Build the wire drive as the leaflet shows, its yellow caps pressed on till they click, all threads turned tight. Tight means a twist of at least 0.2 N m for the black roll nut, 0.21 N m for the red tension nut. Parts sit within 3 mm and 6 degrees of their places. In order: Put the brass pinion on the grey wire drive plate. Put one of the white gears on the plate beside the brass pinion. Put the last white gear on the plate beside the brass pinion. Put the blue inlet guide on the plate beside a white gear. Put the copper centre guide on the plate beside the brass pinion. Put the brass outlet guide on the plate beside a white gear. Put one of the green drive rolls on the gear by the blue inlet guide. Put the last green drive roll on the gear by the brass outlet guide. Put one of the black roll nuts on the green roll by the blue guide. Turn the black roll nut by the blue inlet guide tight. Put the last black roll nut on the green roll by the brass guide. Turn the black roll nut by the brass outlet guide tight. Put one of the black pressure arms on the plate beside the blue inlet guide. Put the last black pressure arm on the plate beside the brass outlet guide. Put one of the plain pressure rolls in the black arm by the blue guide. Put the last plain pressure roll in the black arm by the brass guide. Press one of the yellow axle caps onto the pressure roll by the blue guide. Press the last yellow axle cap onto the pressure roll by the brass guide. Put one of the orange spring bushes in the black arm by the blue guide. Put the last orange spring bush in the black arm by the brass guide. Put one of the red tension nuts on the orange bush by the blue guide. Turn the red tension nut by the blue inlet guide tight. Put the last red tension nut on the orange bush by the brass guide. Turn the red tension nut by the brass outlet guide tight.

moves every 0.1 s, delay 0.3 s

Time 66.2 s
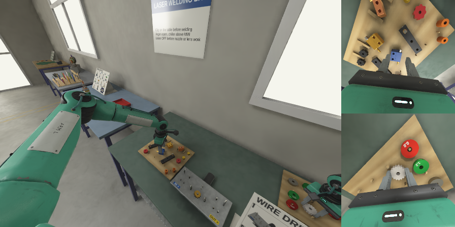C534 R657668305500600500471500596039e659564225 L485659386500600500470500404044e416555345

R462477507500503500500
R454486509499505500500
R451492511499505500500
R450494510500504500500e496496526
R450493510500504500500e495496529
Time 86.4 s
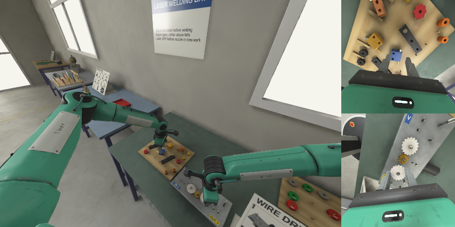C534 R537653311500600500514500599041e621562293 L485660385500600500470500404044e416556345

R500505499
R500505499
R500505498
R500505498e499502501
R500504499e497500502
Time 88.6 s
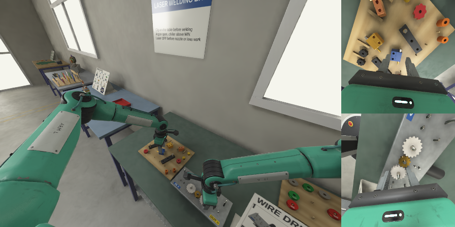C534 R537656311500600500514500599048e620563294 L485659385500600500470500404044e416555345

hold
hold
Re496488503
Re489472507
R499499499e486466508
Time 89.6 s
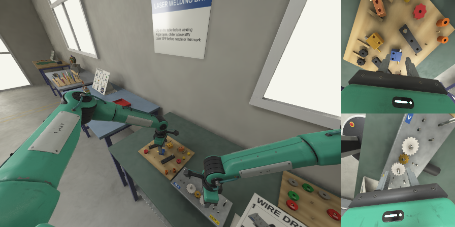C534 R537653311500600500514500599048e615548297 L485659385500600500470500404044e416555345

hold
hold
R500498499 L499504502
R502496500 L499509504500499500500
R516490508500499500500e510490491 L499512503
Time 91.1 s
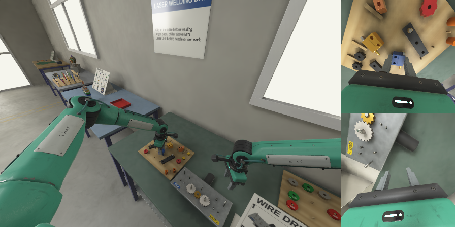C534 R570649327500600500507500600048e634546279 L484667387500600500471500404033e418560345

R552502501501497499500 L500497499
R552501500500497500500 L499487499
R552501499500497500500 L500477499500502500500
R552501498500497499500e512512477 L502474496500511500500e496487498
R552501498500498499500 L503477492500521500500e499487499
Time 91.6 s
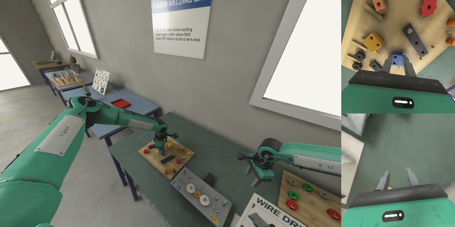C534 R600650330500600500502500600048e647551262 L484666387500600500471500404033e418560345

R552501499500498500500 L505482487500528500500e499491499
R552501499500497500503 L508487484500532500500e501496500
R552501499500497499500 L509490482500534500500e501498500
R552500499501498499500 L509491481500534500500e502496500
R552500499501498499500 L510492481500533500500e504499501
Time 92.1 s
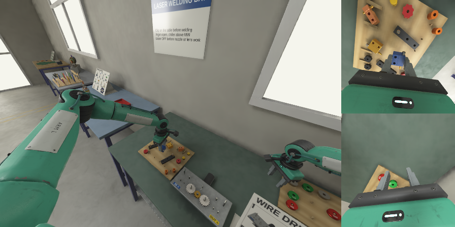C534 R629651329499600500497500600048e653556248 L486655384500600500445500416033e415553345

R552500499500497499500 L511492481500533500500e504499501
R550501499500497500500 L510493481500534500500e504499501
R547502500500498500500 L509493481500534500500e505498501
R538506499500498499500 L509492481499533500500e506497501
R526511499 L509492481499533500500e505498501
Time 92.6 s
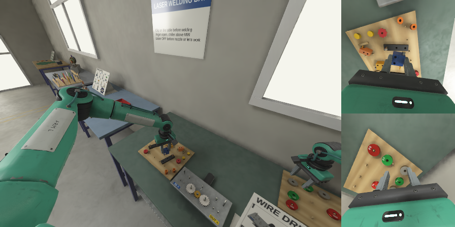C533 R658653329500600500491500600051e655558244 L492650374500600500406500466033e415551345

R512511500 L509492481500533499500e505498501
R502509500 L510492480500533499500e506498501
R499505499 L510492480500534500500e507497501
L510492481500534500500e510499502
L510493481500533500500e509499502
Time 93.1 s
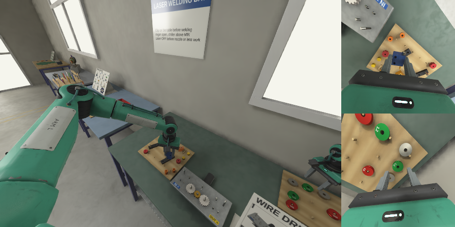C534 R677657329500600500488500599051e654563246 L498647364500600500405500530033e417549344

R498498499 L509493481500533500500e509499502
L509492481500533500500e507497501
L509492481500533499500e509498501
L509493481500534499500e509498501
L510492481500534500500
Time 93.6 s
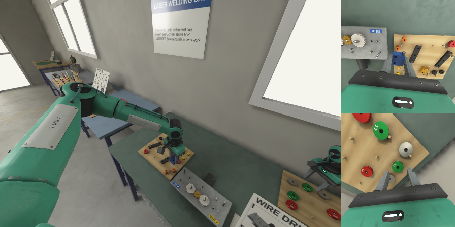C534 R677659329500600500488500599051e654563247 L504643354499600500442500582033e420547345

L510493480500533500500
L510493480500533500500
L509497481500533500500e512499502
L509501481500534499500e513502502
L508508484500534499500e514505502
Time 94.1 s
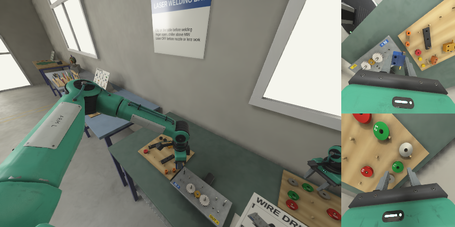C534 R677659329500600500488500599051e654563247 L510639344500600500503500600033e425545346

L505515488500531500500
L503521493500520500500
L500524497500509499500
L499519498
L499511499
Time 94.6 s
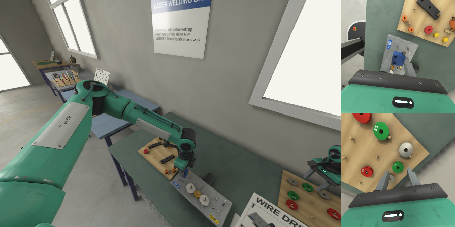C533 R677659329500600500488500599051e654563247 L515642335500600500562500578033e432547347

L499505499
hold
hold
hold
hold
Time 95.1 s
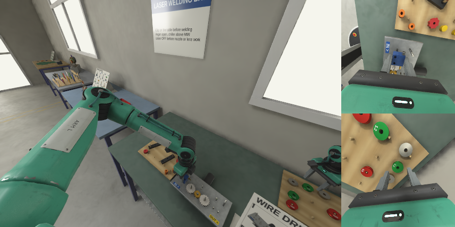C534 R677659329500600500488500599051e654563247 L515651334500600500568500573033e433553347

hold
R498498500
R497498500
hold
hold
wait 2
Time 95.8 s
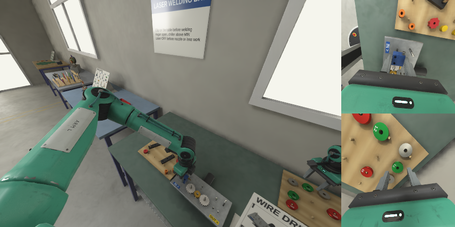C534 R676659329500600500488500599051e654563247 L515651334500600500568500573033e433553347

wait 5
L498501502
L497502504
L497503503
L498503501
L499504500
L499504499
L499504499
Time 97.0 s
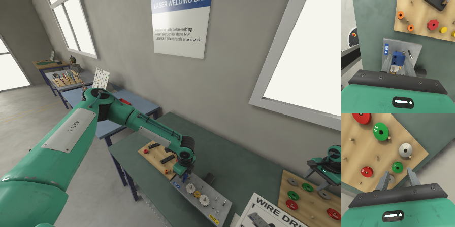C534 R676659329500600500488500599051e654563247 L515652336500600500568500573033e433553347

L499504499
L499504499
L499504499
L499503499
L499502499
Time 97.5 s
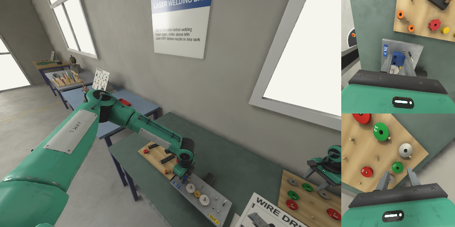C534 R676659329500600500488500599051e654563247 L515655336500600500568500573033e433555348

hold
hold
R499498499 L499500500500499500510
L499500500500499500506
L498500499500500500500
hold
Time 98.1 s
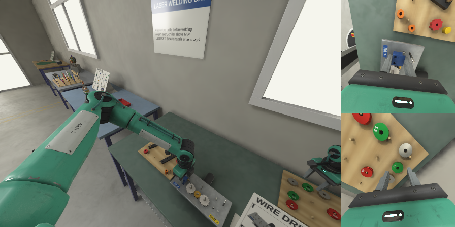C533 R676659329500600500488500599051e654563247 L515656336500600500568500573033e434556348

hold
hold
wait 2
L499495499e502494500
L499484499
L499471500
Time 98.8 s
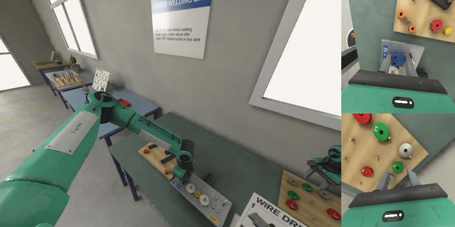C534 R676658329500600500488500599051e654563247 L515656336500600500568500574039e434557348

L499461500
R498498499 L499461506500496500497
L499477520500490500500
L499494534500485500497e499498499
L500505539500483500500
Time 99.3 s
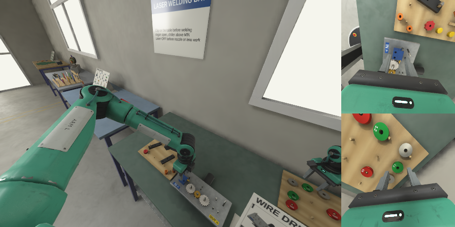C534 R676659329500600500488500599051e654563247 L515645336500600500568500574039e432550347

L500509540500482500500
L499511539500483500500
L499511539500483500496
L500511539501483500500e510511502
L500511539501483500500e513510502
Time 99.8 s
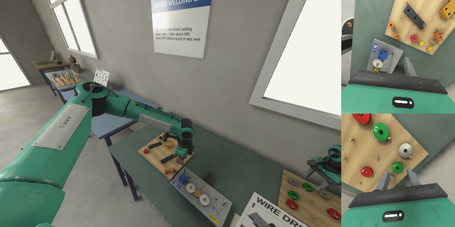C534 R676658329500600500488500599051e654563247 L515641353500600500545500589035e430548347

L500512539501483500500e514514502
L500512539501482500496e516517502
L499511539500482500500e517517501
L500512535500484499500e518518501
L500515526501488499500
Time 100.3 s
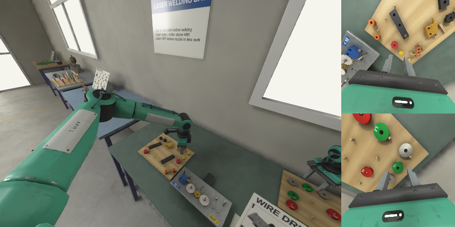C534 R676659329500600500488500599051e654563247 L516649375499600500514500599031e435556348

L500516516501492500500
L499513507501496500500
L499508501
L498503499
hold
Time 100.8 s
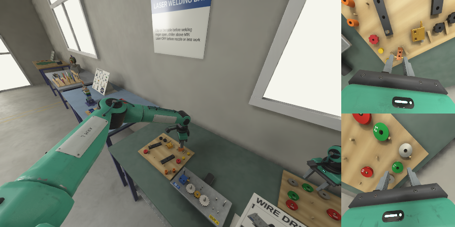C534 R676659329500600500488500599051e654563246 L516657392499600499487501599027e442564348

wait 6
L499499499
hold
hold
L499507499500499500500
L499515499
L499516499
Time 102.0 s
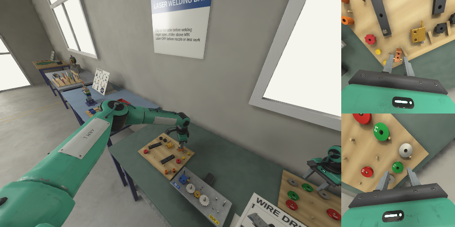C534 R676659329500600500488500599051e654563247 L516659392500600500487500599027e443566348

L498511499
L498506499
L498501499500500500480
hold
hold
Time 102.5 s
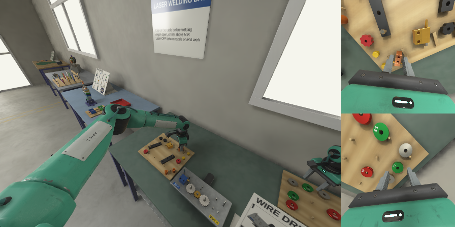C534 R676659329500600500488500599051e654563246 L516666392500600500486500599027e444570347

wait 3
L499497499
L499486499e501491500
L499475498500502499500e497485501
L502472490500512499500e495485501
L504475481500523500500e496486501
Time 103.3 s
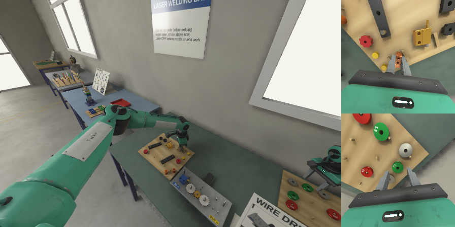C534 R676659329500600500488500599051e654563246 L516666392499600500486500599015e444571347

L507482473500530500500e497489501
L508490468500532500500e499493500
L509493468500533500500
L508496467500533500500
L508495467500533500500
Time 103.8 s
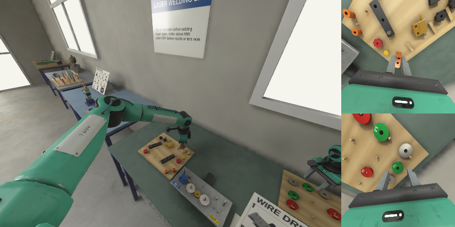C534 R676658329500600500488500599051e654563246 L518654385500600500516500599015e441561348

L508494466500533500500e505497500
L509494466500533499500e507495500
L509494466500533499500e507497500
L508495467500533500500e509499500
L508495467500533500500e511499500
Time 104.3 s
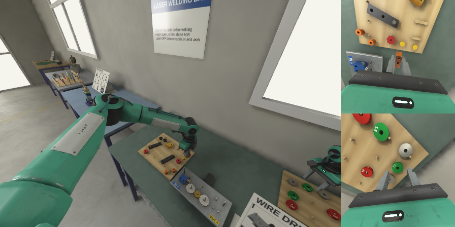C534 R676659329500600500488500599051e654563246 L524651367500600500572500569015e440558348

Re498505503 L509495467500533500500e511498499
L509495466500533500500e513497499
L508495466499533500500e513498499
L509493467500533499500
L508495467500533499500
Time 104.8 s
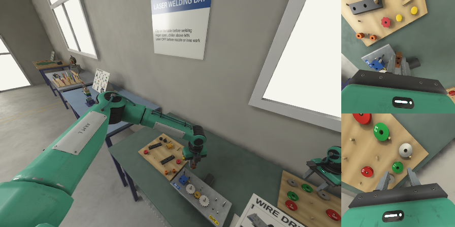C533 R676659329500600500488500599051e654563247 L529649349500600501599500512015e444556348

L508496468500532500500
L508502472500529500500
L506508478499523500500e516504498
L502509487499513500500e510506499
L499508495e503506500
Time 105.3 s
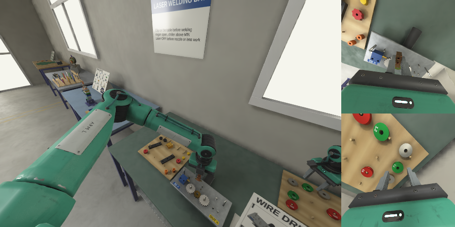C534 R676659329500600500488500599051e654563247 L534647331500600500587500451015e450555347

Le502505500
L499501499
hold
hold
hold
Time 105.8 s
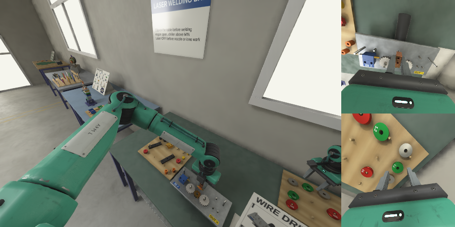C534 R676659329500600500488500599051e654563247 L536651325499600499574500433015e454557347

hold
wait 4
L498499500501501500500
L498501500
L498503500500501500500
L499504500
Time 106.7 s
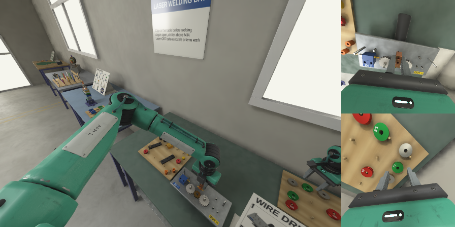C534 R676659329500600500488500599051e654563247 L536652325500600500574500433015e455558347

L499504500
L499504499
L498504499
L498504499
L499503500
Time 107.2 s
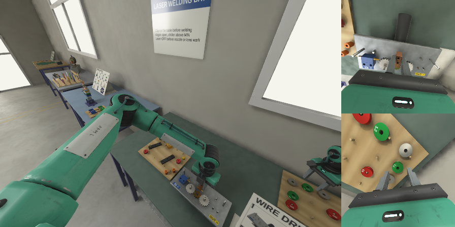C534 R676659329500600500488500599051e654563247 L536654326499600500573500432015e455559347

L499502500
hold
hold
L498500499500500499510
L498500499500500499506
hold
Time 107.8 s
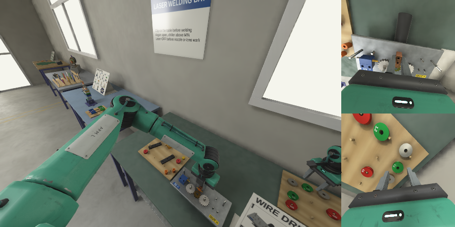C533 R676659329500600500488500599051e654563247 L536656326500600500573500432015e455561347

hold
hold
L499497499
L499487500
L498476501500499500500
L495471506500491500500e492482500
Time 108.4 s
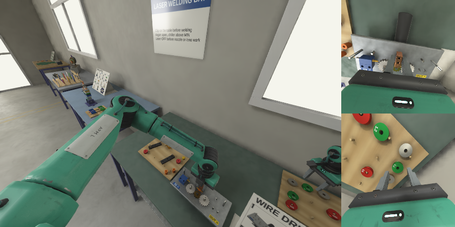C534 R676659329500600500488500599051e654563247 L536657326500600500573500432021e455561347

L492472513500481500503e489483500
L488482521500474500500e483490501
L484493527500470500500e482496501
L482500531500468500500
L483502531500467500504
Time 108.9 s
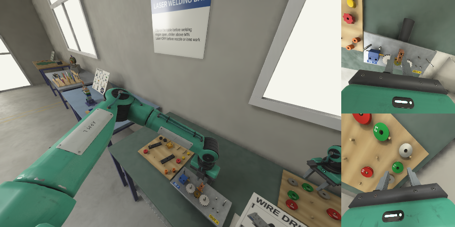C533 R676659329500600500488500599051e654563247 L535645329500600500582500443024e450553347

L483504530500468500500
L483505529500468500500e486505501
L483504530500468500500e488501500
L483504530500468500504
L483504530500468501500
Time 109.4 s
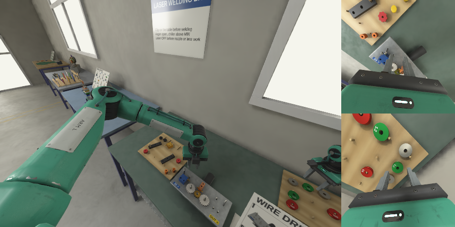C534 R676658329500600500488500599051e654563246 L526644345500600500600500500028e440552348

L483504530500468501500
L482505530500467500500e493504500
L483504530501468500504
L483503530501468500500
L483504530500468500500
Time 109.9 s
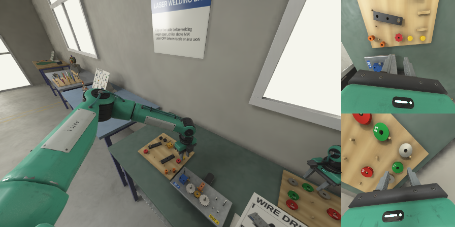C534 R676658329500600500488500599051e654563246 L517647362500600500581500559032e433554347

L483504530500468500500e498505500
L483504530500468500504e500504500
L483504530500468500500e500507500
L483505530500468500500e503510501
L483504530500468500500e505508501
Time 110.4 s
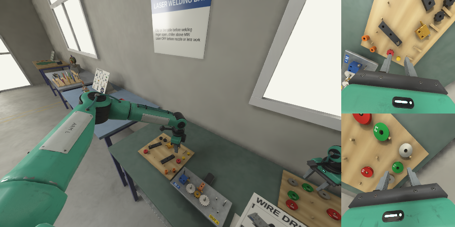C534 R676659329500600500488500599051e654563246 L508650379500600500531500595036e429557347

L483505529500468500504
L486510524501472500500
L489514517501478500500
L494513508500488500500
L498509502
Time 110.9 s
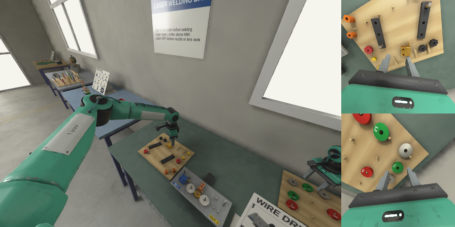C534 R676659329500600500488500599051e654563246 L500653397500600499469500595044e429560347

L499505499
hold
hold
hold
hold
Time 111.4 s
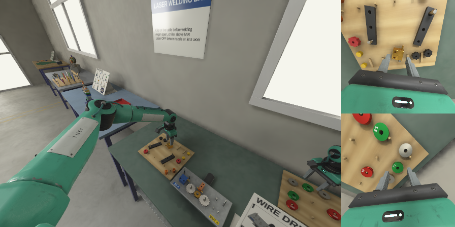C534 R676659329500600500488500599051e654563246 L497659401500600500450500587044e431565347

L499499499
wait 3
L499508498
L499517497e508510500
L499518497
L499512499
L499506499
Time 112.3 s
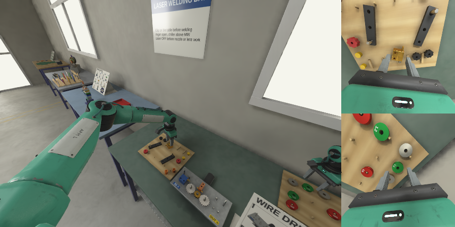C534 R676659329500600500488500599051e654563246 L497662401500600500450500587044e431566348

hold
hold
L499499499500500500478
hold
hold
hold
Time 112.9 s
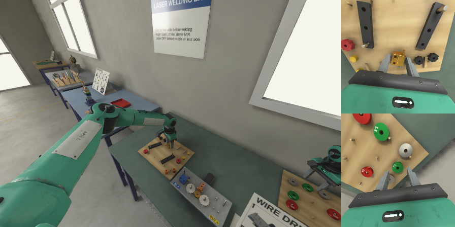C534 R676658329500600500488500599051e654563246 L497666401500600500450500587044e433569347

L499497499
L499486499
L499472498
L502459493501504500500e493476500
L505453485500508500500e493471499
L513460473500512500500
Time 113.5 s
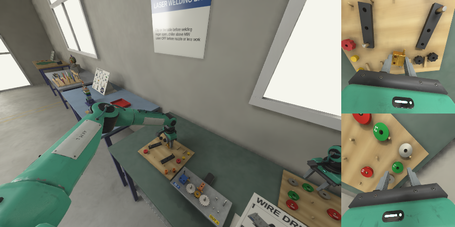C534 R676659329500600500488500599051e654563246 L497664401500600500450500587034e432568347

L519473461500515500500
L522484455500516500500
L523491453499517500500e508491500
L524494452499517500500e514493501
L524496452500517500500e515495501
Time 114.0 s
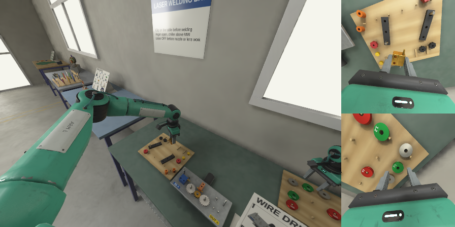C534 R676658329500600500488500599051e654563246 L503645390500600501466499594034e427554347

L524496452500517499500e517496501
L524496452500517500500e519498501
L524496452500517500500e523499501
L524497452499516500500e526497500
L524496452499516500500e528497499
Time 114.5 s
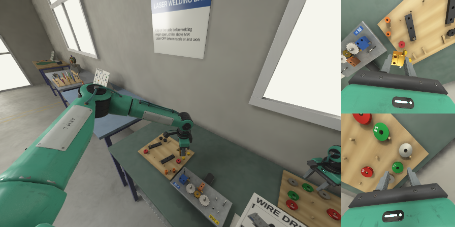C534 R676659329500600500488500599051e654563246 L517642364500600501498499600034e433549347

L524496452500517500500e528500499
L524496452500517499500e530500498
L523497452500517499500e533499496
L523496452500517500500
L524496453500517500500
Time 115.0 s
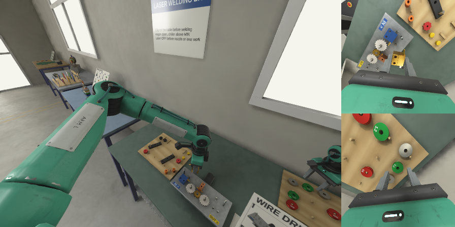C534 R676659329500600500488500599051e654563246 L531641338500600501530500595034e446547347

L522503455499516500500
L519511460499515500500
L512520474500511499500e528514493
L505525488500506499500
L500521496
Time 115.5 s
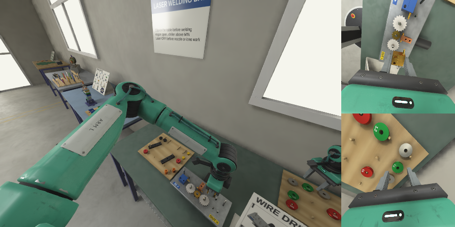C533 R676658329500600500488500599051e654563247 L544640312500600500559500581034e465548344

L499512499
L498505499
hold
hold
L499498500
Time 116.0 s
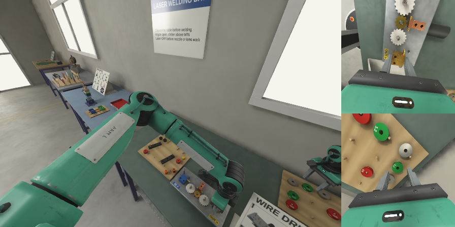C534 R676659329500600500488500599051e654563247 L548652305500600500568500574034e473555342

hold
hold
hold
hold
hold
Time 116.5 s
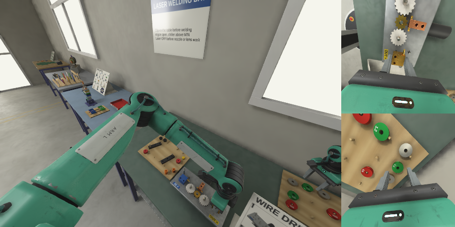C533 R676659329500600500488500599051e654563247 L548652305500600500567500574034e473555342

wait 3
L499500499500501500500
L499501500
L499503500
L499503499
L498504499
L499504499
L499504499
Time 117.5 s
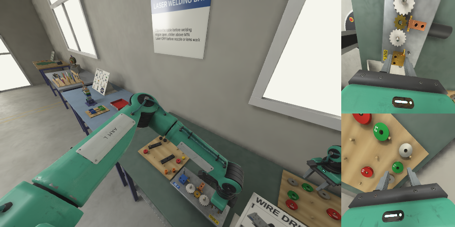C533 R676659329500600500488500599051e654563247 L548654305500600500568500573034e473556342

L499503499
L498502499
hold
hold
R500507499 L499500499500500500510
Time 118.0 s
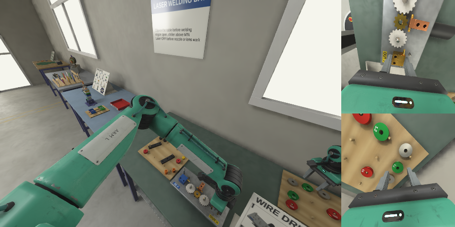C534 R676659329500600500488500599051e654563247 L548656305500600500568500573034e474558342

R500516498 L499500499500500500505
R500519498
R500516499 L499500500
R499512499
R499509499 L498497500
